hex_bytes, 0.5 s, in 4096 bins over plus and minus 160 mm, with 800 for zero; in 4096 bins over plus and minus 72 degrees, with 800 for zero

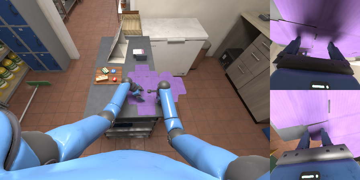R 192 813 439, 3 100 8, -3 -8 100, 39. L 64 817 490, 54 84 3, -5 0 100, 93. Base. Camera 837, 0 83 55, 100 0 0

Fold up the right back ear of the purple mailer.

7EC9346568007FE80A999800800800800800800000800800800
